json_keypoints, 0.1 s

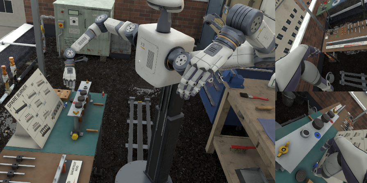R 398 -403 986, 0 0 -100, 34 94 0, 36, tips 15 12 124, 15 82 125, 6 44 74, -10 41 65, -21 38 58. L 348 534 1495, 0 0 -100, -100 0 0, 96, tips 15 12 123, 21 -106 124, 4 -106 125, -13 -107 122, -28 -104 102. Base. Camera 851 939 1832, -51 -69 -52, -84 54 10
{"right": {"points": [397.6, -402.7, 1106.3, 388.0, -429.5, 986.4, 407.2, -376.7, 986.2], "thumb": [15.4, 11.7, 124.4], "index": [15.3, 82.0, 125.4], "middle": [6.4, 43.9, 73.8], "ring": [-10.1, 40.6, 65.0], "little": [-21.2, 38.2, 58.0]}, "left": {"points": [348.5, 534.1, 1614.8, 290.5, 534.1, 1494.8, 406.5, 534.1, 1494.8], "thumb": [15.1, 12.0, 123.1], "index": [21.1, -105.7, 124.2], "middle": [4.0, -106.2, 125.3], "ring": [-12.6, -106.9, 121.5], "little": [-28.2, -104.4, 102.2]}, "base": [0.0, 0.0, 0.000]}

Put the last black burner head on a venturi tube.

{"right": {"points": [392.1, -430.5, 1057.3, 381.9, -456.8, 937.4, 402.3, -404.9, 937.2], "thumb": [15.4, 11.8, 124.5], "index": [15.3, 82.1, 125.4], "middle": [6.4, 43.8, 74.2], "ring": [-10.2, 40.7, 65.2], "little": [-21.2, 39.2, 59.1]}, "left": {"points": [347.9, 534.4, 1614.7, 289.9, 534.4, 1494.7, 405.9, 534.4, 1494.7]}, "base": [0.1, 0.1, 0.000]}
